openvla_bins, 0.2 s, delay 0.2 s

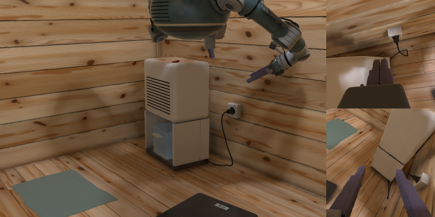R 382 -133 1583, -71 39 59, 44 -41 80, 56. L 243 -265 1829, 27 80 54, 51 35 -78, 2. Camera 782, -1 -97 -24

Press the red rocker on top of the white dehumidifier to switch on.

128 128 128 128 128 128 179 97 121 135 117 127 126 18
